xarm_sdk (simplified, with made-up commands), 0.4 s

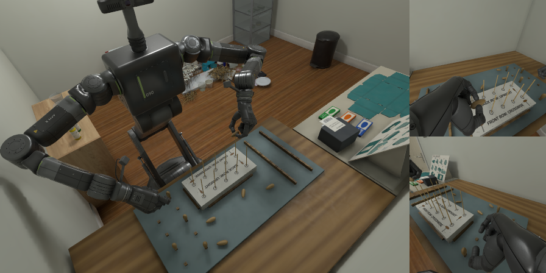R 428 -226 101, -19 54 -82, 94 34 0, 19, tips 16 23 106, 17 70 107, 6 44 74, -10 40 66, -21 39 59. L 432 129 174, -6 -58 -81, -100 10 0, 4, tips 18 -33 107, 19 -58 108, 6 -44 66, -10 -42 59, -22 -40 53. Base. Camera 929 -308 878, -59 35 -72, 60 80 -10
right.set_servo_cartesian([428.2, -226.1, 101.3, 179.7, -34.9, 110.0])
right.set_gripper_position(167)
right.move_thumb(16.5, 23.1, 106.1)
right.move_index(17.0, 70.1, 107.4)
right.move_middle(6.2, 43.6, 74.4)
right.move_ring(-10.1, 40.0, 65.7)
right.move_little(-21.2, 39.5, 59.3)
left.set_servo_cartesian([431.8, 128.6, 174.0, -179.9, -35.8, -95.5])
left.set_gripper_position(32)
left.move_thumb(18.2, -32.7, 106.9)
left.move_index(18.6, -58.3, 108.4)
left.move_middle(6.4, -44.2, 66.1)
left.move_ring(-10.1, -41.6, 58.9)
left.move_little(-21.8, -40.3, 53.3)
base.move(0.0, 0.0, 0.0)

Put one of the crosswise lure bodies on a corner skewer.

right.set_servo_cartesian([428.3, -226.2, 101.3, 179.7, -34.9, 110.0])
right.set_gripper_position(173)
right.move_thumb(16.5, 22.6, 105.9)
right.move_index(16.2, 70.2, 107.4)
right.move_middle(6.2, 43.6, 74.3)
right.move_ring(-10.1, 40.1, 65.5)
right.move_little(-20.9, 39.5, 59.3)
left.set_servo_cartesian([431.2, 128.6, 166.4, -180.0, -35.8, -95.6])
left.set_gripper_position(0)
left.move_thumb(18.0, -34.5, 106.1)
left.move_index(19.2, -54.7, 106.2)
left.move_middle(6.4, -44.2, 65.6)
left.move_ring(-10.2, -41.7, 58.4)
left.move_little(-21.3, -40.5, 52.9)
